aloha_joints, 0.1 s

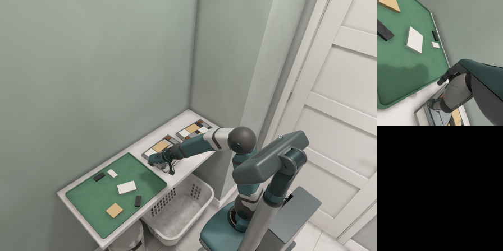R joints -16 11 126 1 -26, 539 135 78, 19 -22 -96, 81 59 3, 24, tips 15 19 124, 16 73 125, 6 43 74. Torso joints 594. Base. Camera -173 604 1109, 55 -52 -65, -64 -76 7
[-0.277, 0.193, 2.203, 0.018, -0.449, 0.25, 0.015, 0.019, 0.124, 0.016, 0.073, 0.125, 0.006, 0.043, 0.074, 0.594, 0.000, 0.000, 0.000]

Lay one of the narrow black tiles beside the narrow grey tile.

[-0.384, 0.185, 2.227, -0.004, -0.504, 0.26, 0.015, 0.019, 0.125, 0.015, 0.074, 0.126, 0.006, 0.044, 0.074, 0.594, 0.000, 0.000, 0.000]
